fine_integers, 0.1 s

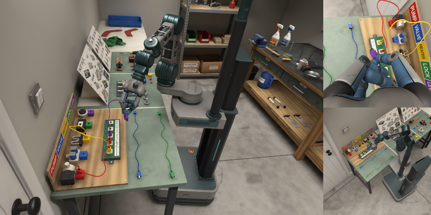R 417 322 222, 28 50 -82, 74 -66 -15, 0, tips 0 21 128, 8 0 156, 0 -19 96, -9 0 156. Base. Camera 292 1101 834, -4 -80 -59, -100 -1 8
41710,32235,22158,-24832,-10428,-6610,0,0,2112,12843,788,0,15622,0,-1882,9583,-868,0,15618,0,0,0

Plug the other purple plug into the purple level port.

46966,27544,22145,-24856,-12729,-7853,7,0,2786,12153,-1046,0,14401,0,-2345,9864,982,0,14388,-2,0,0
